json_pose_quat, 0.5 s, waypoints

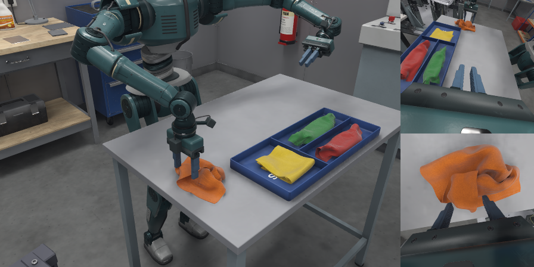R 507 -321 43, 0 0 -100, 100 -1 0, 68. L 471 313 208, 2 -87 -50, -100 -1 -2, 15. Base. Camera 1197 -885 665, -65 58 -49, 68 74 -2
{"right": {"position": [0.507, -0.321, 0.043], "rotation": [0.002, -0.709, -0.705, 0.000], "gripper": 0.068}, "left": {"position": [0.471, 0.313, 0.208], "rotation": [0.346, 0.612, -0.612, 0.362], "gripper": 0.015}, "base": [0.000, 0.000, 0.000]}

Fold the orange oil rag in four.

{"right": {"position": [0.506, -0.322, 0.021]}, "left": {"rotation": [0.346, 0.612, -0.613, 0.361]}}
